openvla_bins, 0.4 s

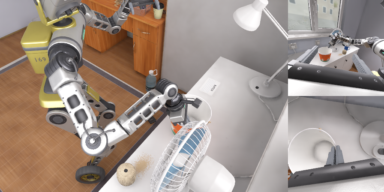R 176 113 851, 48 66 58, -20 73 -66, 3. L 7 -404 998, 18 77 -61, -98 20 -4, 110. Camera 858, 0 -67 -74

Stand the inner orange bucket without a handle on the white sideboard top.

129 119 117 149 131 125 0 128 128 128 128 128 128 255
